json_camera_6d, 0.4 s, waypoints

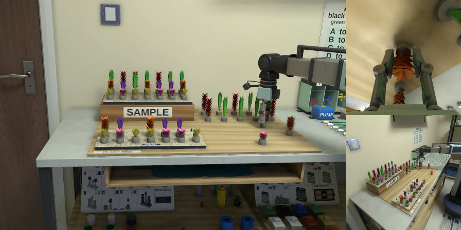R 369 15 1369, -3 96 29, 62 -21 75, 32. Base. Camera 445, 3 -96 -29
{"arm": {"position": [0.369, 0.015, 1.369], "rotation": [-0.780, -0.205, 0.591, 0.625, -0.207, 0.753], "gripper": 0.032}, "base": [0.000, 0.000, 0.000]}

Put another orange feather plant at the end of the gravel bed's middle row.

{"arm": {"position": [0.366, 0.009, 1.366], "rotation": [-0.780, -0.200, 0.593, 0.625, -0.211, 0.752], "gripper": 0.021}, "base": [-0.001, 0.000, 0.000]}
